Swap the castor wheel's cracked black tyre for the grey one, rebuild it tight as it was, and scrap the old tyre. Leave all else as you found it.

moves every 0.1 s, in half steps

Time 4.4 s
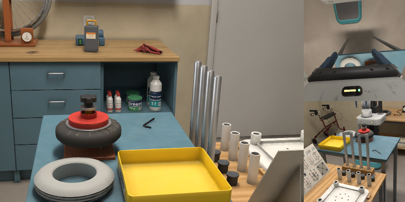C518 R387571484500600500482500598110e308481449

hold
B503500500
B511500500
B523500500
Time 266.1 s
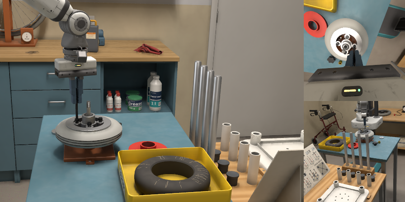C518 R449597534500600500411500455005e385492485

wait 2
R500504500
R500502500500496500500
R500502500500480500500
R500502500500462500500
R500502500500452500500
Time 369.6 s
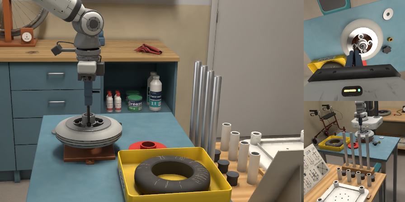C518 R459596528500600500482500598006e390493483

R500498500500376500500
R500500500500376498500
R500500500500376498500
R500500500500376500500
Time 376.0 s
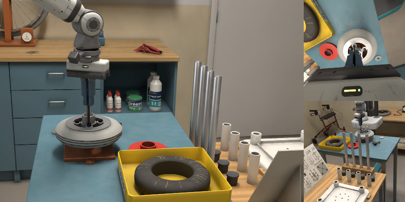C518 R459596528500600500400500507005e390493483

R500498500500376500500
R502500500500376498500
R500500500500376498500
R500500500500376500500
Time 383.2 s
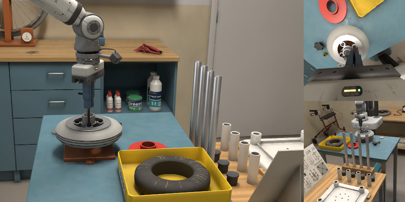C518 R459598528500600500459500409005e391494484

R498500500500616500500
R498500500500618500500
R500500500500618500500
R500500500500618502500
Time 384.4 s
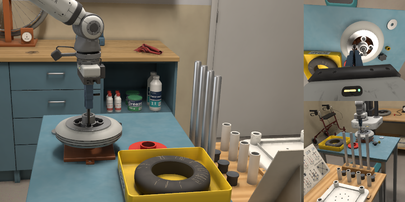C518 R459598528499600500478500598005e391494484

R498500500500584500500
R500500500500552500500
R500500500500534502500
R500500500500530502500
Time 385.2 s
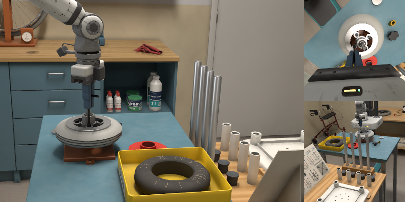C518 R459598528500600500537500593005e391494484

R500500500500530500500
R500500500500530500500
R500500500500530500500
R500500500500528500500
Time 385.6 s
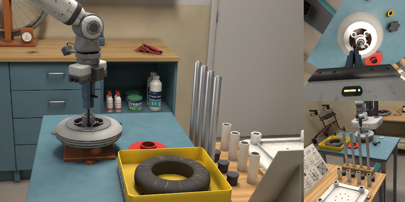C518 R459598528500600500556500583005e391494484

R500500500500528500500
R500500500500530500500
R500500500500530500500
R500500500500530500500
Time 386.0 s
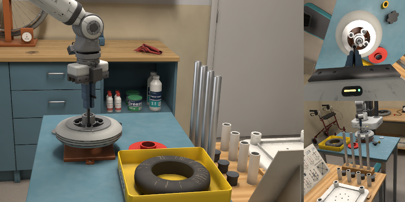C518 R459598528500600500570500571005e391494484

R500500500500530500500
R500500500500530500500
R500500500500528500500
R500500500502528500500
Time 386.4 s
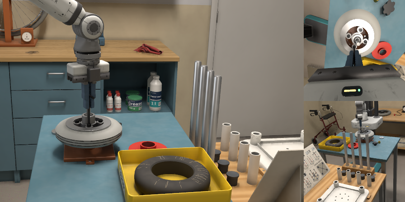C518 R459598528500600500584500555005e391494484

R500500500502530500500
R500500500500530500500
R500500500500530500500
R500500500500528500500
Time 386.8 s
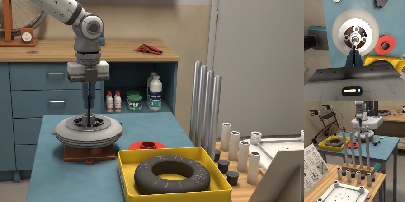C518 R459598528500600500594500533005e391494484

R500500500500528500500
R500500500500530500500
R500500500500530500500
R500500500500530500500
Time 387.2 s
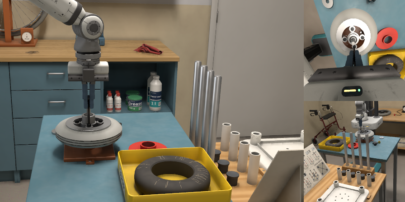C518 R459598528500600500599500513005e391494484

R500500500500530500500
R500500500500530500500
R500500500500530500500
R500500500500530500500
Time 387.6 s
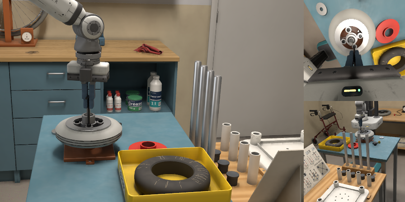C518 R459598528499600500600501492006e391494484

R500500500500524500500
R500500500502516498500
R500500500500496500500
hold
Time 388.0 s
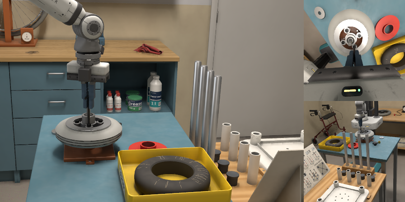C518 R459599528499600500599501488006e391494484

R500500500500496500500
hold
hold
R500498500500498500500
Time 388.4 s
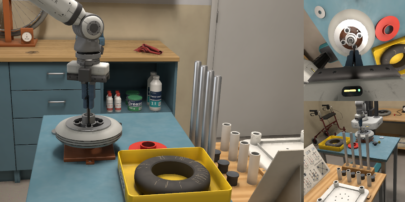C518 R459599528500600500599500488006e391494484

R500496500500496498500
R500484500
R502474500500494500500
R506480500500474500500
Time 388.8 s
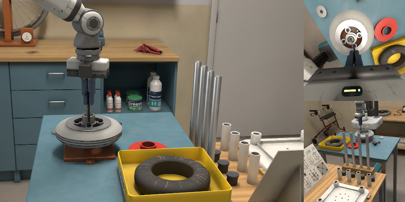C518 R459595528500600500600500492006e390493483

R512492501500448500500
R518498503500420500500
R524498504500398500500
R527500506500386500500
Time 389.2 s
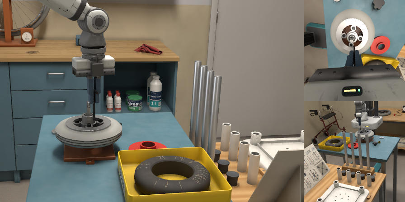C518 R463595528500600500586500551006e392494484

R527500508500382500500
R521500510500380498500
R513498515500380498500
R504498522500380500500
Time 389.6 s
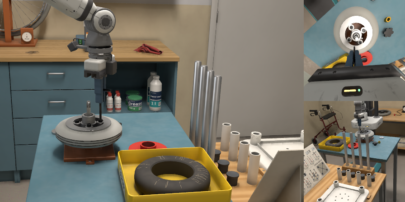C518 R467595531500600500529500596006e395497486

R498498526498382500500
R494500527500382500500
R494500529500380498500
R494500529500380498500
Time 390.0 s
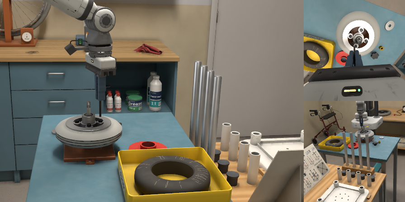C518 R466595537500600500439500579006e396498488

R494500529500380500500
R494498527500382500500
R494498527500382500500
R494500529500382500500
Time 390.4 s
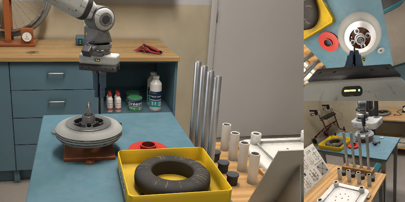C518 R465594543500600500400500507006e396499491

R494500527500380500500
R489500519500380498500
R483500511500380498500
R476500504500382498500
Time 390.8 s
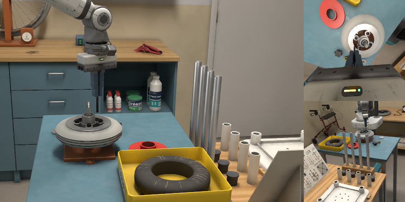C518 R462595546500600500429500429006e395500493

R476498498500382500500
R473500494500384500500
R473500494500390500500
R478502496500414500500
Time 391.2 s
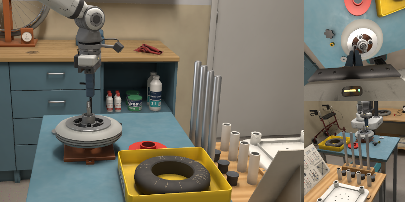C518 R457595545500600500501500400006e392497492

R486502497500440500500
R494504498500470500500
R498502500500490500500
hold
hold
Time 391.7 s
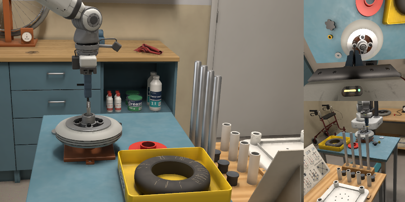C518 R456595545500600500520500402006e391497491

R500498500500500500500
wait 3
R502502500
R502506500
R502508500
R500510500
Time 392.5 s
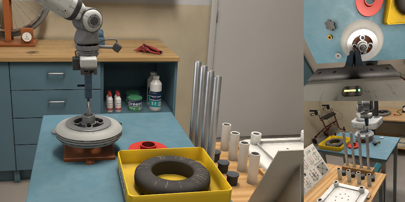C518 R456596545500600500520500402006e391497492

hold
hold
hold
R500500498500548500500
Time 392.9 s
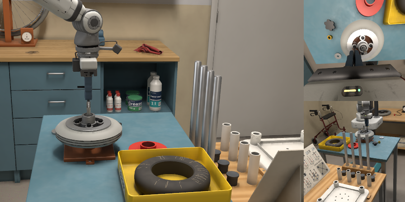C518 R456597545500600500520500402006e392497492

R500500498500594500500
R500500500500618500500
R500498500500620500500
R500500500500620500500
